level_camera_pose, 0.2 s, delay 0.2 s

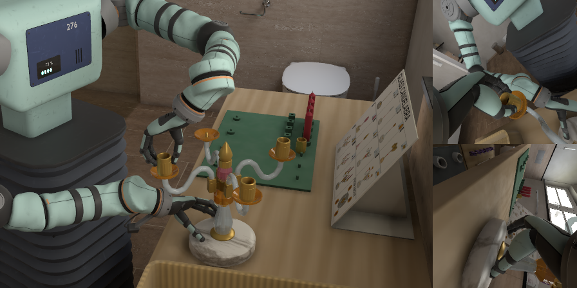R 0 782 1037, 74 59 -32, 45 -8 89, 80, tips 2 -6 103, 13 89 104, 3 85 105. L -92 572 982, 2 100 0, 100 -2 1, 23, tips 12 -20 104, 21 -54 105, 6 -56 106. Base. Camera 818, 1 48 88, 100 -2 0
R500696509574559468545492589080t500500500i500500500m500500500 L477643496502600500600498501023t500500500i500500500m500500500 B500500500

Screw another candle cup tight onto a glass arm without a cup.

R500697509574559468545493589078t510500501i505497501 L477643495502600500600498499028t501503500i500497500m499497500
